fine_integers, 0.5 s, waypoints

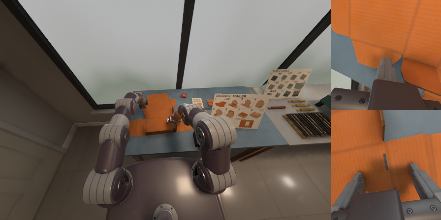R 518 -126 19, 37 0 -93, 1 -100 0, 94. L 676 125 64, 35 -4 -94, -94 -2 -35, 0. Base. Camera 15 -7 859, 60 -6 -80, -9 -100 0
51763,-12599,1906,-30816,-174,-5981,9352,67613,12518,6442,-20535,20322,-4127,0,0,0,0

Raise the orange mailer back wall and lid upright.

51594,-12762,440,-30850,-108,-6035,9400,65789,12620,6552,-20751,20148,-4188,0,5,-1,1
